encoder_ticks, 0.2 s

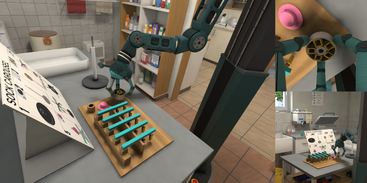R joints -15 6 89 25 -61 140, 458 143 59, 3 1 -100, -65 -76 -3, 52, tips 0 -34 152, 30 17 152, -30 17 152. Torso joints 838. Base. Camera 378 701 449, -1 -83 -56, -99 -5 9
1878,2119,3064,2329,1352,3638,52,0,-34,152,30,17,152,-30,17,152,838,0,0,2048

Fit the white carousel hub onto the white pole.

1912,2104,3161,2343,1317,3615,37,0,-24,149,15,9,147,-15,9,147,838,0,0,2048
